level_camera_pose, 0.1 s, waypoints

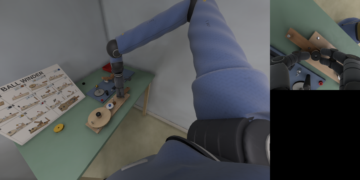R -111 537 499, 0 100 -1, 8 -1 -100, 28, tips 0 -26 158, 15 24 160, -15 24 160. Base. Camera 576, 0 70 71, 100 0 0
R472634375500600499508499400028t500500500i500500500m500500500 B500500500

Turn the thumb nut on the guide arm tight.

R472634375499600499531499405026t500501500
